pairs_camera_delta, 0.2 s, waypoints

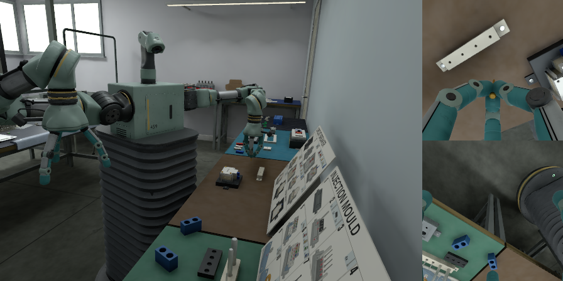R -339 60 658, -4 96 26, 16 -25 95, 142, tips 0 -82 147, 71 41 147, -71 41 147. L 185 63 1246, -3 96 26, -30 24 -92, 0, tips 0 8 146, 6 -3 146, -7 -4 146. Base. Camera 485, 4 -96 -26

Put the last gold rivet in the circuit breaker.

R: position x=+0 y=+1 z=-1 rotation rx=+0.0 ry=+0.0 rz=-0.1 | L: position x=-60 y=+11 z=-49 rotation rx=+0.3 ry=-0.8 rz=+0.2 thumb thumb_x=+0 thumb_y=-3 thumb_z=-2 index index_x=-6 index_y=+3 index_z=-3 middle middle_x=+5 middle_y=+3 middle_z=-3 | base forward=+0 left=+0 turn_left=+0.0
